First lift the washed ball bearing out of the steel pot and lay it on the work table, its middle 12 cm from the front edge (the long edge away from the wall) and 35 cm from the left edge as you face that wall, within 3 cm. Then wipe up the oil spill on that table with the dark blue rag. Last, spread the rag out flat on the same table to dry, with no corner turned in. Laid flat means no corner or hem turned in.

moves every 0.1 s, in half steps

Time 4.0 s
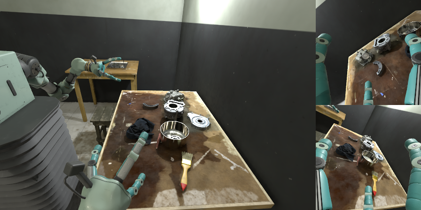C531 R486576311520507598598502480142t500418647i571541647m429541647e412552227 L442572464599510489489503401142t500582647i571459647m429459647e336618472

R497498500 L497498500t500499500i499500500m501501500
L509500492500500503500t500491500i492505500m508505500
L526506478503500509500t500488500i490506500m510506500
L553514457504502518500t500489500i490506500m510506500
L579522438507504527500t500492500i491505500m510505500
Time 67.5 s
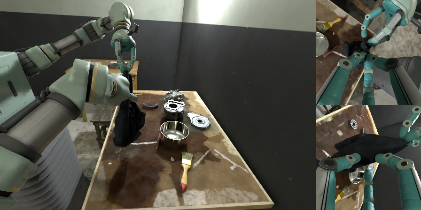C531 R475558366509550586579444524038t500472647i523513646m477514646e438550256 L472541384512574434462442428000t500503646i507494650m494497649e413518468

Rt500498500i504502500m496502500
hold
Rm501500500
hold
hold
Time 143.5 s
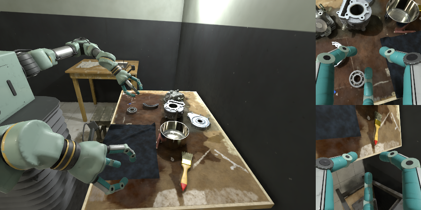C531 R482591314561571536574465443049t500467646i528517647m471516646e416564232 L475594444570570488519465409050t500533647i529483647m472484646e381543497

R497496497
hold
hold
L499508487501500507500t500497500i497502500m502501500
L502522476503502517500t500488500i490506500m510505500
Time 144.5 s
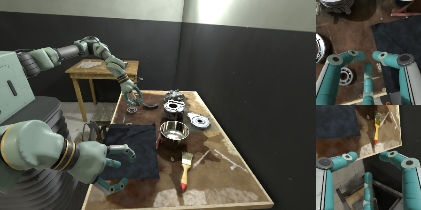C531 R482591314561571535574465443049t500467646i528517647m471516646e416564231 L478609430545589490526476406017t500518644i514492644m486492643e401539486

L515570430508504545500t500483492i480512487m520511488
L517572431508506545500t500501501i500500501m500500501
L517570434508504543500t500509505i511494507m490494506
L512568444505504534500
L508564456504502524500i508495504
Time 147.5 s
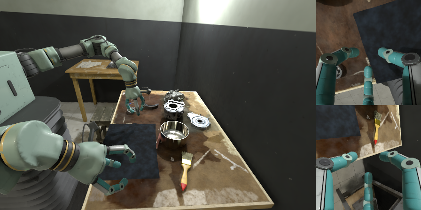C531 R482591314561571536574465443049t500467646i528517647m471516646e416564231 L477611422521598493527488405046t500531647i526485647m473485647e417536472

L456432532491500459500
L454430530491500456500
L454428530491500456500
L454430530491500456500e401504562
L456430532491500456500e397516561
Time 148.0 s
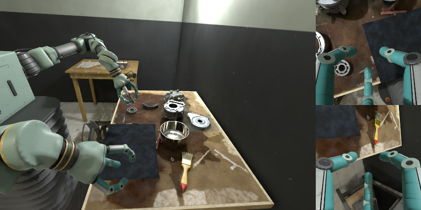C531 R482591314561571536574465443049t500467646i528517647m471516646e416564231 L469596428551585487521473406050t500533646i529483647m471483647e396535488

L457434530491500459500e400522552
L464444526491500464500e414528541
L471458519493500473500
L483474511
L491486503499500493500
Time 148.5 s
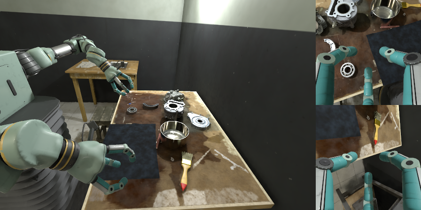C531 R482591314561571536574465443049t500467646i528517647m471516646e416564231 L463587433568571483514465408050t500533646i529483647m471483647e379539497

hold
L499496499
hold
hold
hold
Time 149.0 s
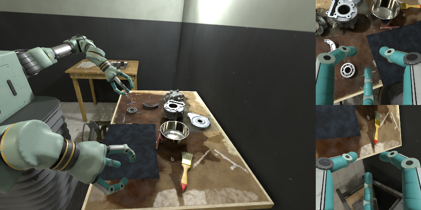C531 R482591314561571536574465443049t500467646i528517647m471516646e416564231 L463586433569571483514464408050t500533646i529483647m471483647e378540497

hold
hold
hold
hold
hold
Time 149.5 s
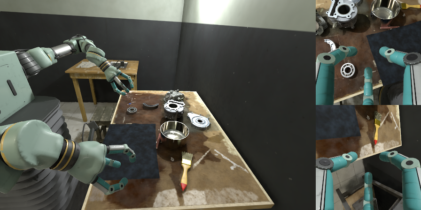C531 R482591314561571536574465443049t500467646i528517647m471516646e416564231 L463586433569571483514465408050t500533646i529483647m471483647e378539497

hold
hold
hold
hold
hold
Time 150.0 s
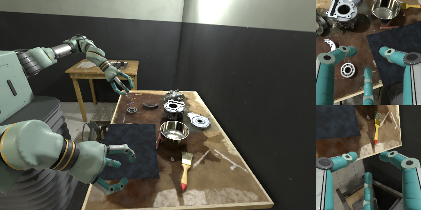C531 R482591314561571536574465443049t500467646i528517647m471516646e416564231 L463586433569571483514465408050t500533646i529483647m471483647e378539497

done
